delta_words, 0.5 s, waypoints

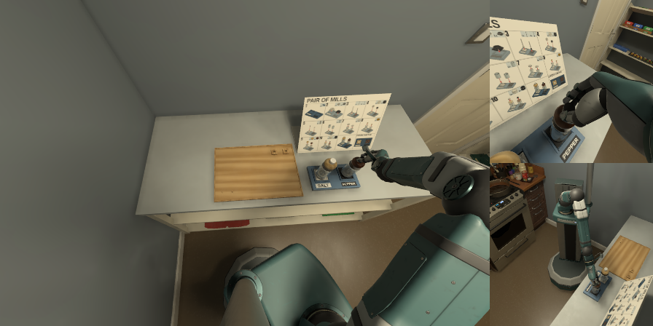R 516 702 396, -19 90 40, 90 -1 45, 16, tips 15 30 124, 25 59 126, 6 63 125. Base. Head 62 62. Camera 885, 0 88 47, 100 0 0

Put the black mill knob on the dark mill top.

R right 2 tipnear 10 ccw 13 tipright 6 open 7t500495500i500504500m500504500 B500500500
